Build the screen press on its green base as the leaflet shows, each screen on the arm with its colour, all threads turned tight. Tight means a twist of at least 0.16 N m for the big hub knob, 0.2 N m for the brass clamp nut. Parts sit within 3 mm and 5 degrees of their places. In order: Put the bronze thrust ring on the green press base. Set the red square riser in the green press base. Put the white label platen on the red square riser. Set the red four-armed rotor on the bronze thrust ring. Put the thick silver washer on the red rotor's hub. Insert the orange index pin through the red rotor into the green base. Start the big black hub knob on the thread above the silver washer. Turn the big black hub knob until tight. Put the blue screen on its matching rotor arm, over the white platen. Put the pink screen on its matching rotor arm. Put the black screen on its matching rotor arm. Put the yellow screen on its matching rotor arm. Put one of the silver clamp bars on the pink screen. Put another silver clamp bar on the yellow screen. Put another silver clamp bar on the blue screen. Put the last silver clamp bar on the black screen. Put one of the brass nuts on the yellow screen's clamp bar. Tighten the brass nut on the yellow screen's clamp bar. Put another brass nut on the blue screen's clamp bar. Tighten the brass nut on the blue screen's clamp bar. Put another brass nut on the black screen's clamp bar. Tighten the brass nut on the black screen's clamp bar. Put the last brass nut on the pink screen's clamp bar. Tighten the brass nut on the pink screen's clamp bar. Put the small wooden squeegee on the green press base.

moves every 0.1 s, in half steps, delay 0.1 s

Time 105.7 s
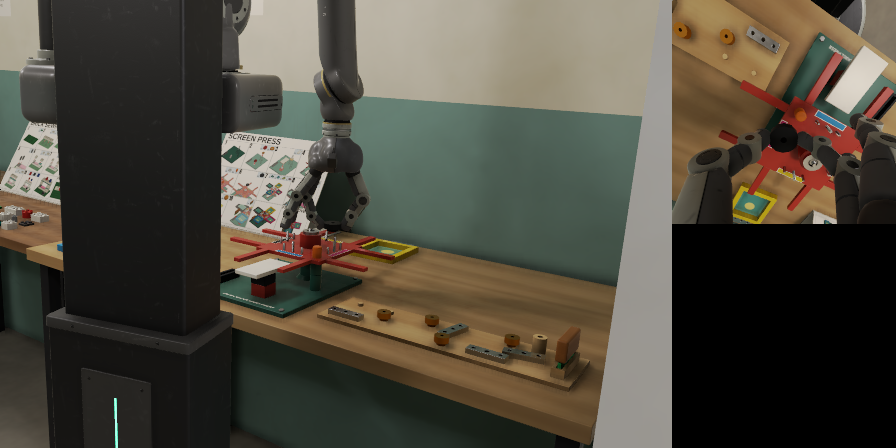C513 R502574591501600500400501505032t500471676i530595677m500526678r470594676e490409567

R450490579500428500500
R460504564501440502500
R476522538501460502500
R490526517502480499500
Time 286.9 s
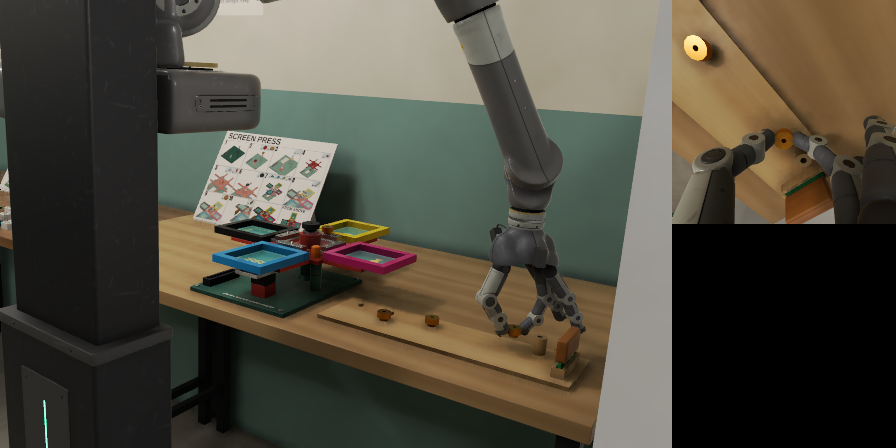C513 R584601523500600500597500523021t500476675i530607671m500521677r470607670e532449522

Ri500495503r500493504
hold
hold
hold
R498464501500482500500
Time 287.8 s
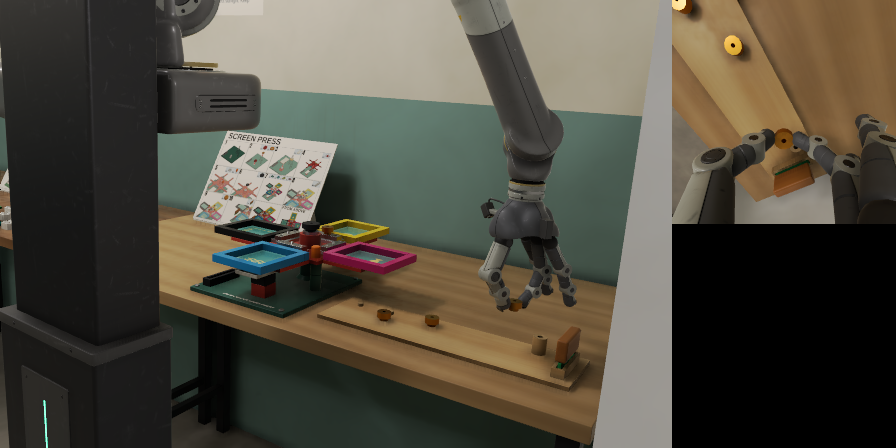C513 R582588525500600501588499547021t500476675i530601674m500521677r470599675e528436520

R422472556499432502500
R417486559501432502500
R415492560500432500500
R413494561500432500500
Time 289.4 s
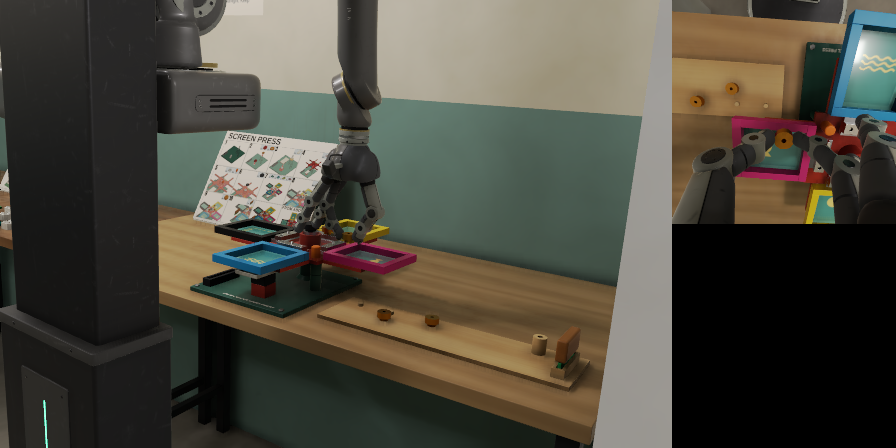C513 R509576575499600500413499550021t500476675i530601674m500521677r470599675e498413546

R415494558500432500500e453498541
R417500557500434500500
R426508553500440500500
R449522538501456502500
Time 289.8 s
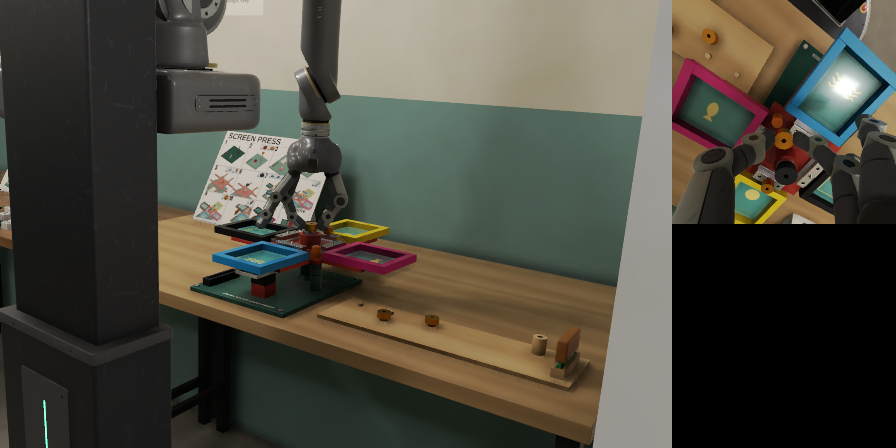C513 R490575588500600500400500499021t500476675i530601674m500521677r470599675e488412555

R475532520501474502500
R493522504500488500500
R500506500
hold
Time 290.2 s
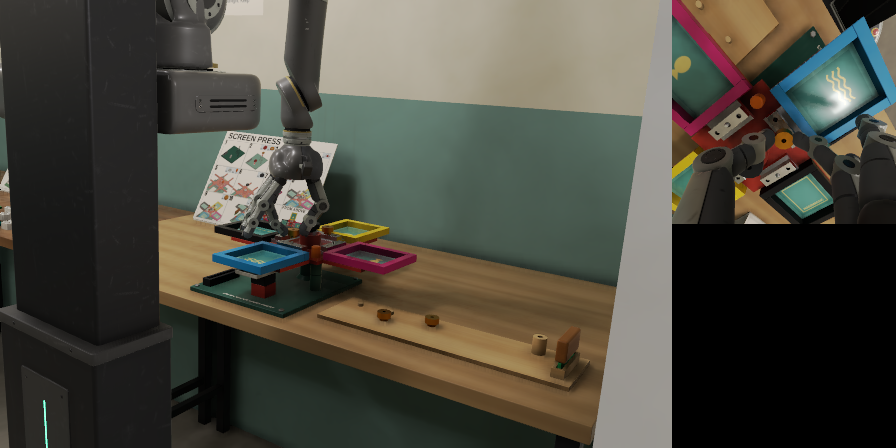C513 R482580594500600499403499475021t500476675i530601674m500521677r470599675e485417562

hold
hold
hold
hold
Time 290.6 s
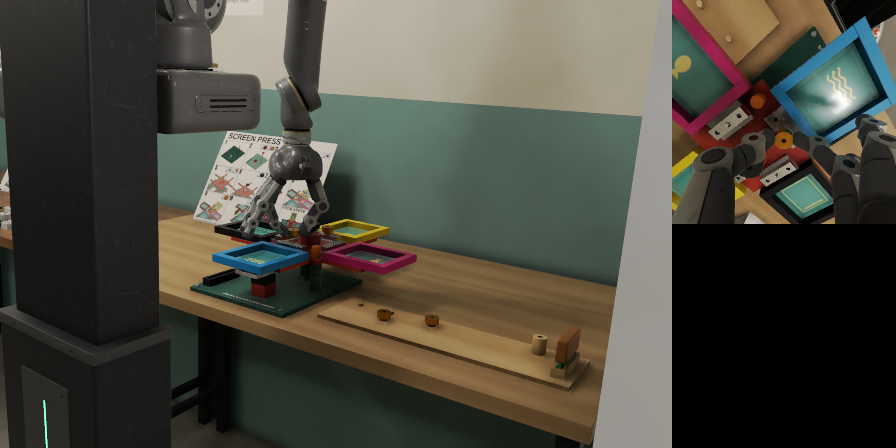C513 R482580594500600499403500476021t500476675i530601674m500521677r470599675e485417562

R500500500
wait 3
R500502500
R498506501
R496508501
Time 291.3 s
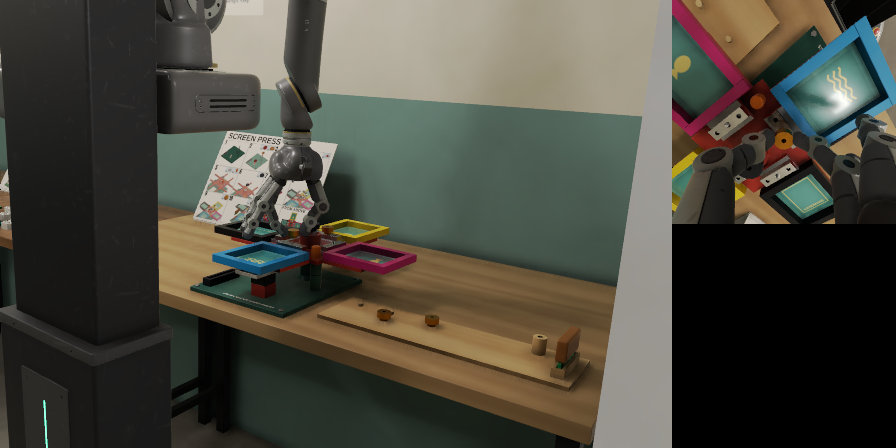C513 R482580594500600500403500476021t500476675i530601674m500521677r470599675e485417562

R498510501
R500510500502498499500
R499510498
R499510498500500500500
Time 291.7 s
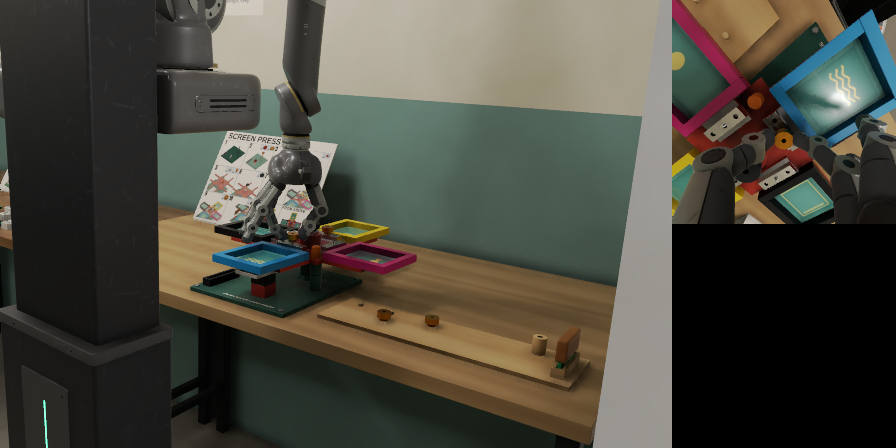C513 R482582594500600500403500475021t500476675i530601674m500521677r470599675e484419563

hold
R500500500
hold
hold
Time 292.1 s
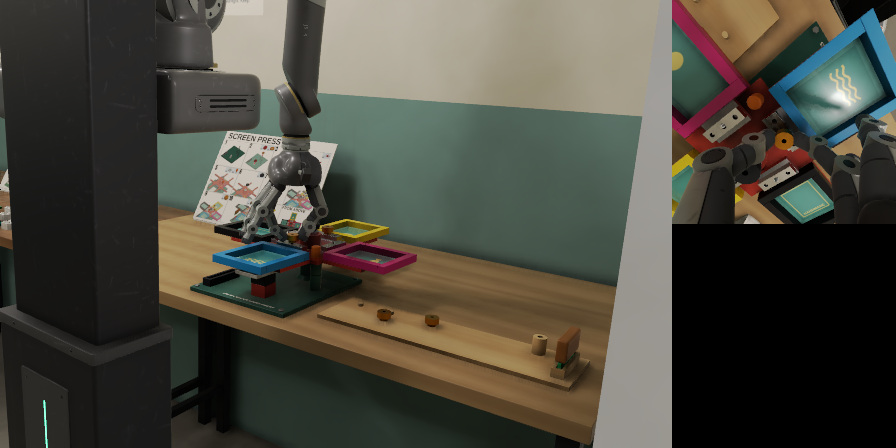C513 R482583594500600500403500475021t500477675i530601674m500521677r470599675e484419564

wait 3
R499500498500544500500
R498500499500586500500
R498502501500600500500
R498502501500600500500
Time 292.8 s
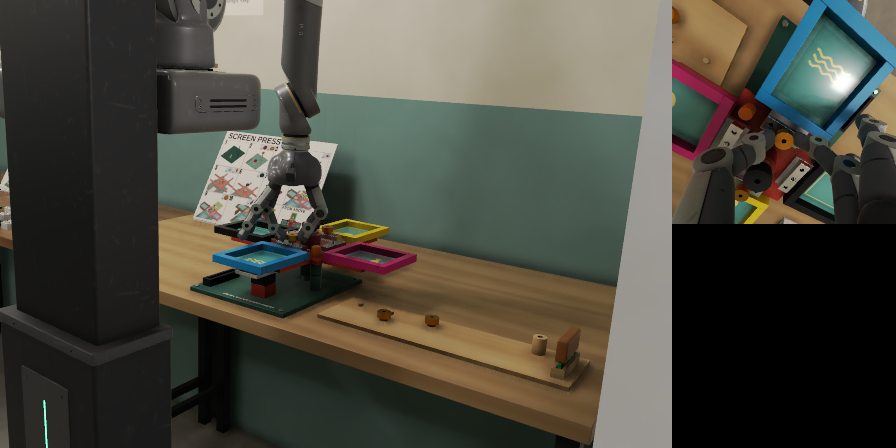C513 R482583594500600500402500517021t500477675i530601674m500521677r470599675e482419565

R498500501500600500500
R498502501500602500500
R498502501500600500500
R500500500500598500500t500508498m500488497r500499500
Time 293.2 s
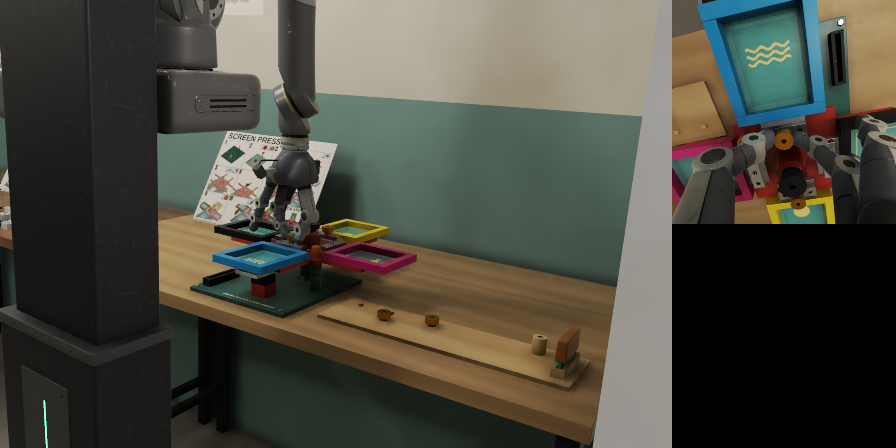C513 R481583594500600500443500582021t500477675i530601674m500521677r470599675e476418568

R500502500500600500500t500503499m500496499
R500502500500594500500t500499500m500501500r500501500
R500502500500556500500t500498500m500502500r500501500
R500502500500518500500t500498500
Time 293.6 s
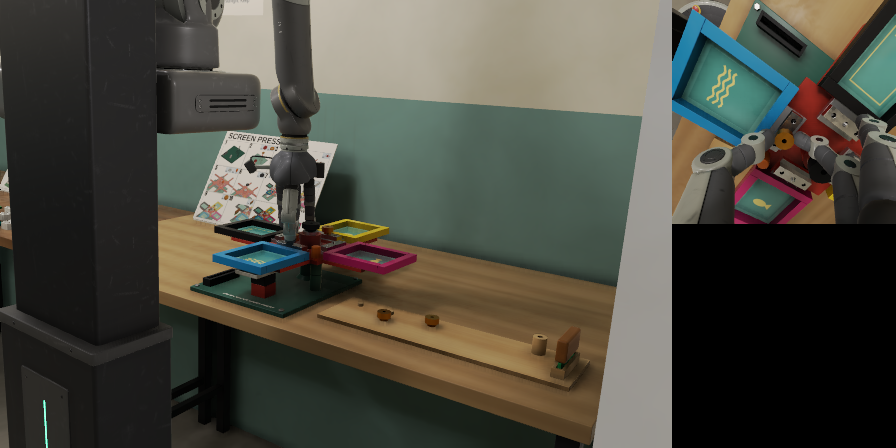C513 R481583594501600500510500599024t500476675i530601674m500523678r470599675e470418570

hold
hold
R501482502499450502500m500499499
R501470504499402502500t500501501i500524483m500498501r500526482
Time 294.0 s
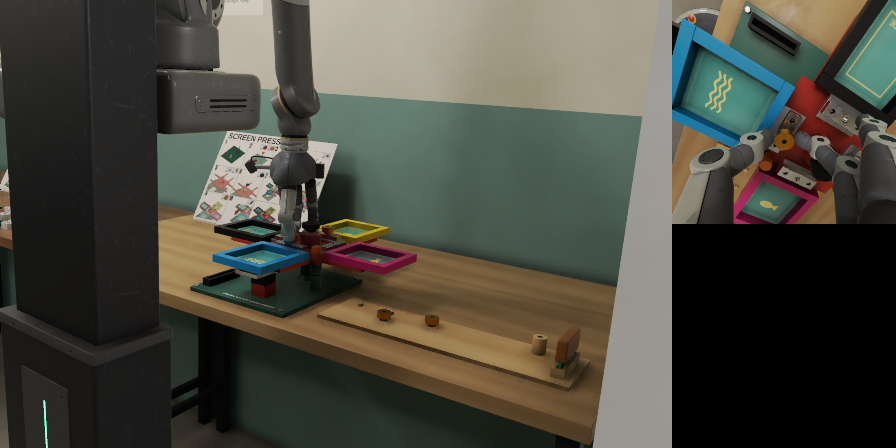C513 R481583594500600500508500600026t500474675i530601674m500524678r470599675e470419570

R502476501500386500500t500502500i500523484m500496499r500525483
R500492500500386500500t500506498i500512491m500491497r500513491
R498500501500386500500t500511496i500499501m500484494r500499501
R500500500500388500500t500499501i500504496m500503502r500504496
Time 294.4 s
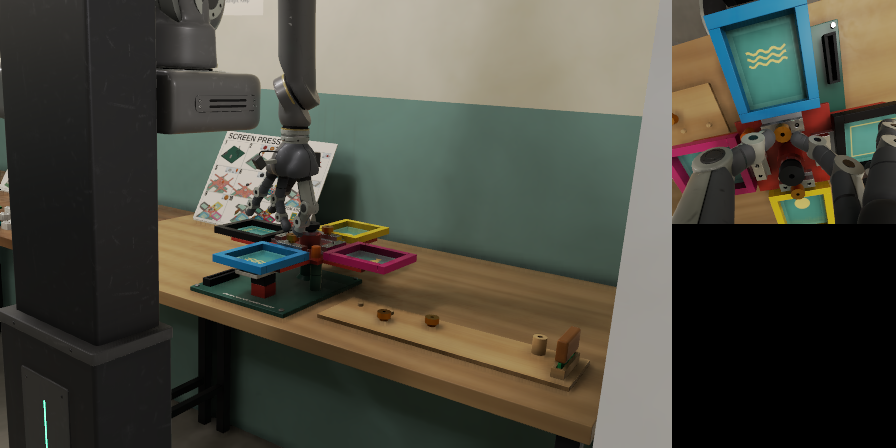C513 R481579595500600500429500570016t500478674i530620661m500517676r470620661e476415565

R499500498500388500500e522502489
R499500498500388500500r500505496
R499502496500388500500i500503497m500504501r500503497
R501504498500390500500t500504500i500505496m500496500r500504497
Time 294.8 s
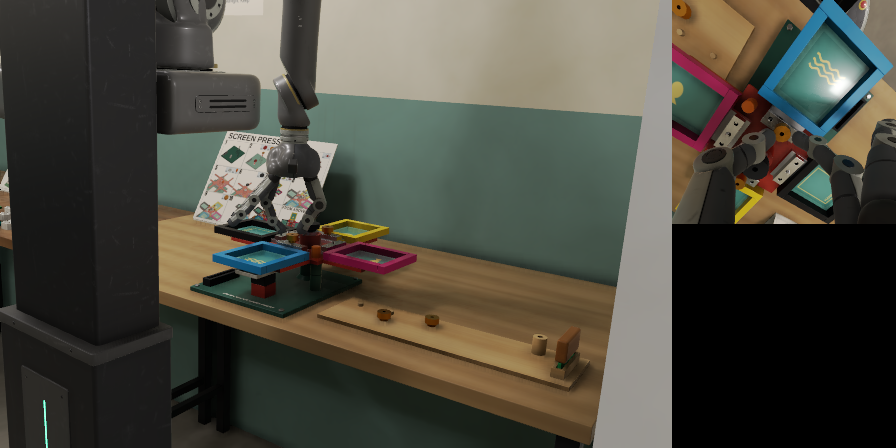C513 R481579594500600500400500490022t500476676i530620661m500521678r470622659e481416563

R501504498500388500500t500505500m500495500
R501504498500396500500t500505500m500495500
R502502499500438500500t500505500m500495500
R500502500500480500500t500505500m500495500
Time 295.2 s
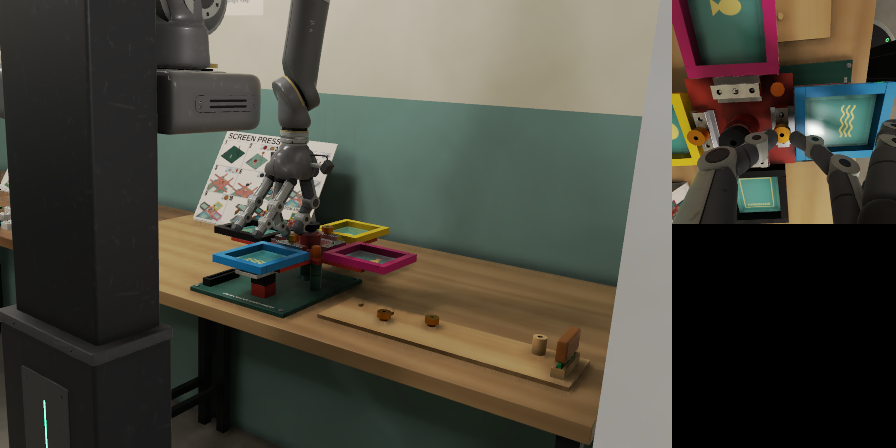C513 R481579594500600500438500422013t500480676i530623659m500517678r470624658e489418559

Rt500505500
Rt500503498i500501499m500494497r500500499
R499502498500510500500t500504498i500498501m500493496r500498502
R499502498500550500500t500506498i500497503m500490497r500497503
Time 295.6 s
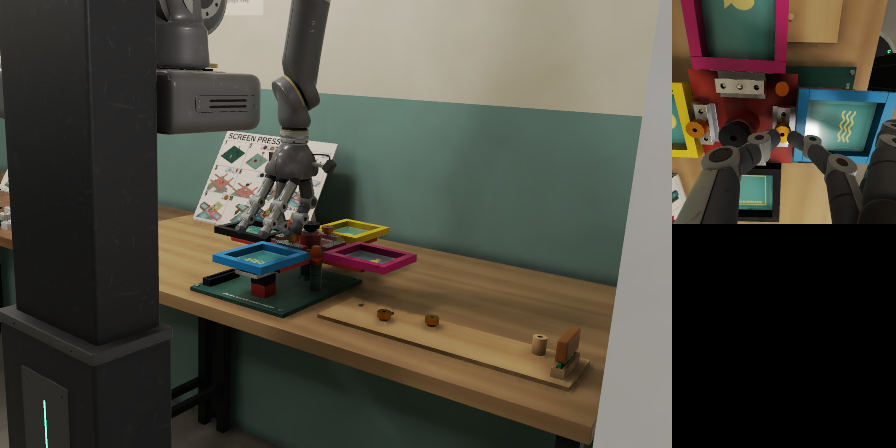C513 R481579594501600500440500420006t500484675i530622659m500513677r470622660e490418559

R499502502500592500500i500497503m500491498r500497502
R499502502500610500500t500505499i500498502m500490497r500496503
R501504504500616500500t500506498i500496503m500489496r500495504
R501504504500620500500t500507497i500496503m500488495r500492506
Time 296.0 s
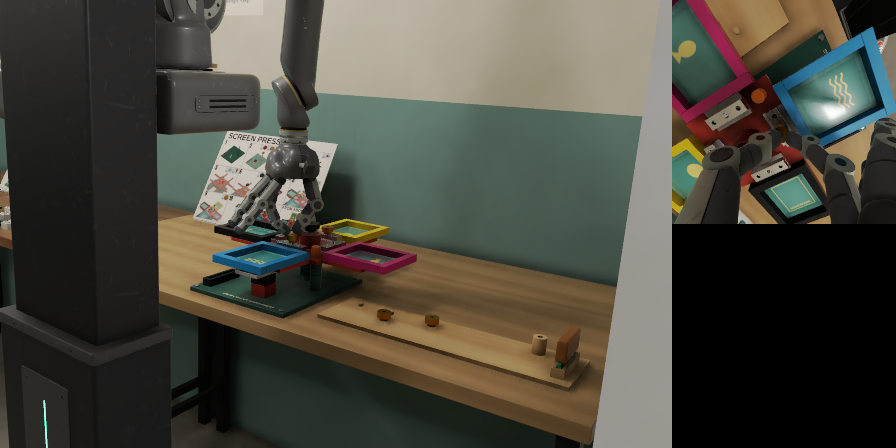C513 R481579594500600500403500474004t500485675i530617664m500512678r470617663e485417561

R503504503500620500500i500496503m500487494
R503504503500618500500t500508497i500495503m500486494
R504504501500618500500t500509496i500495503m500485493r500496503
R504504501500618500500t500510496i500494504m500484493r500495503
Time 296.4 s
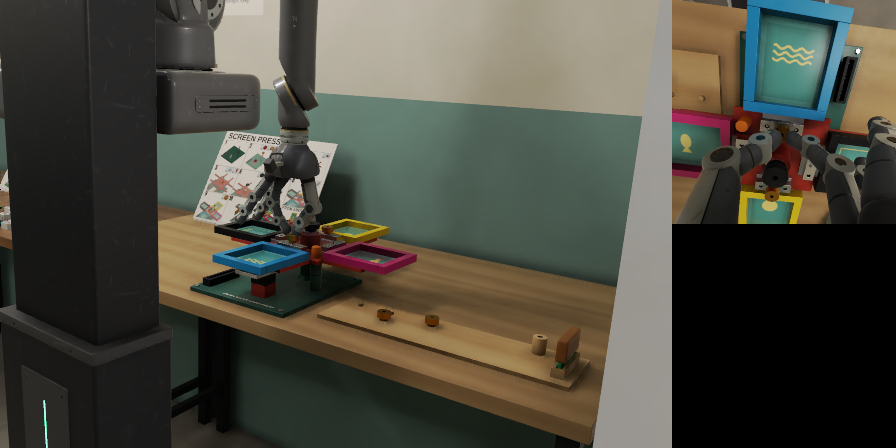C513 R481579595500600499420500560003t500485675i530611668m500512678r470610669e478416565

R504504501500618500500i500492505r500496502
R504504499500618500500
R503504497499618498500r500496502
R503504497499618498500i500497502r500494503e461502517
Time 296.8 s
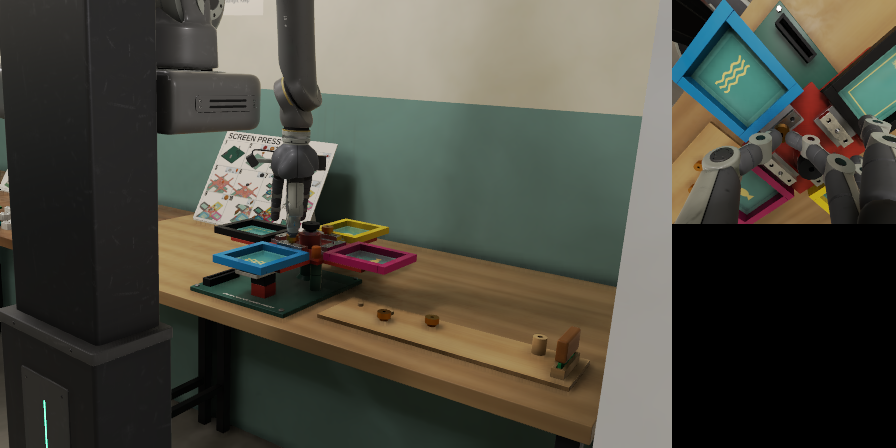C513 R482579595499600500496500600003t500485675i530603673m500512678r470605671e473416567

R503504497500618500500
R503504495500618500500i500498501r500495502
R501504496500618500500i500500499r500495502
R501504496498618501500
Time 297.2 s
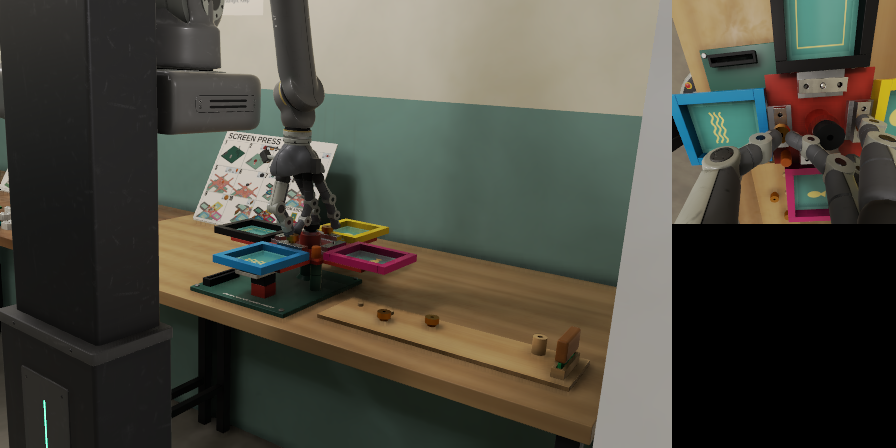C513 R482579595500600501575500566003t500485675i530600674m500512678r470598675e466416570

R500504494498618501500i500498501r500497501
R498504494500618500500i500495502
R496504495500618500500
R497502497498618501500e438516522
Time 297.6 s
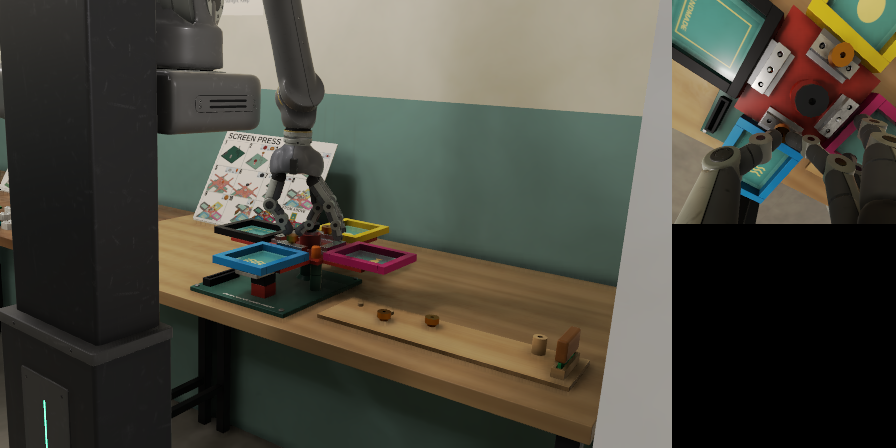C513 R483579594500600501598500483003t500485675i530597675m500512678r470595676e459417572

R497504497498618501500i500498501
R495504497499618498500
R496504499499618498500
R496504499500614500500
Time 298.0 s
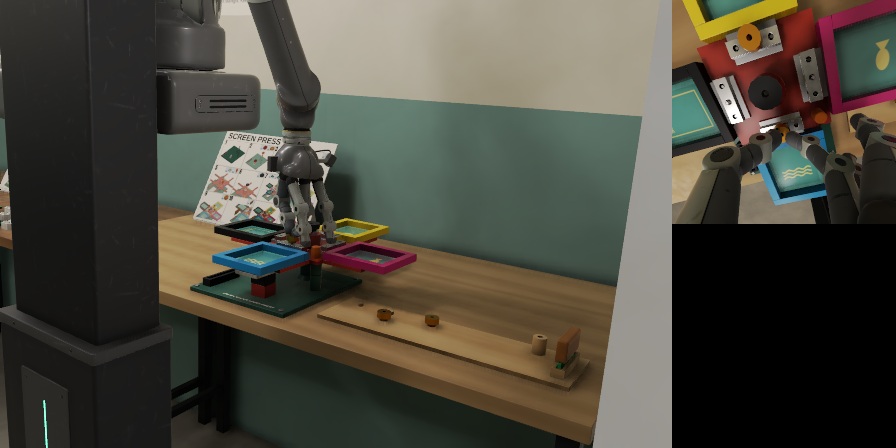C513 R482579594500600500548500412003t500485675i530595676m500512678r470594676e446420576

R496504501500614500500
R496504501500612500500
R497504503500608500500m500483492
R497504503500606500500t500507497i500505498m500487494r500505498
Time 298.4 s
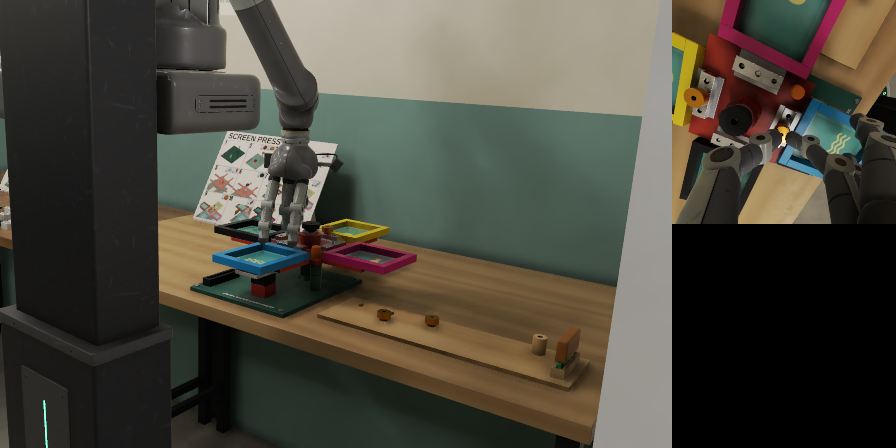C513 R482579593500600500466501406003t500485675i530594676m500512678r470594676e433425579

R497504503500604500500t500499499i500517491m500498498r500514492
R499504504500582500500t500492500i500521488m500508500r500522487
R501502504500542500500t500490501i500518488m500511501r500518489
R502502501t500489501i500513490m500511501r500513491
